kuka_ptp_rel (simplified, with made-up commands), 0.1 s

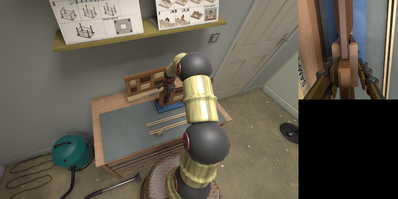R joints 20 20 41 76 0 43 73, 599 -206 122, -1 0 -100, -100 4 1, 33. Torso joints 263. Camera 49 162 947, 57 -22 -79, -36 -93 0

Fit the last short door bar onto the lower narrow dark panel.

PTP_REL {A1 0.04, A2 -0.47, A3 -0.21, A4 0.20, A5 0.01, A6 0.49, A7 -0.05}
